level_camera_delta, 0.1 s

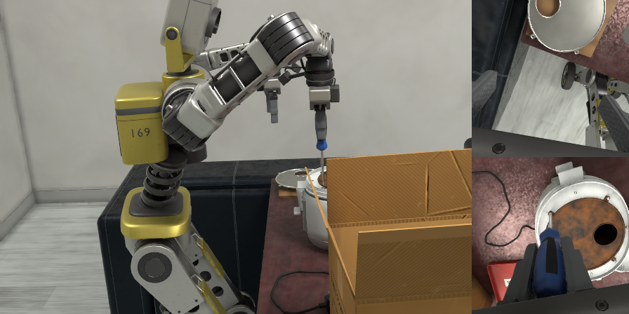R 171 498 1558, 1 100 3, 13 -3 99, 24. L 73 576 2019, 0 100 0, 6 0 -100, 110. Base. Camera 817, -2 33 94, 100 7 0

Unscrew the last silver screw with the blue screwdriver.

R500505508493462500476 L500500500 B500500500
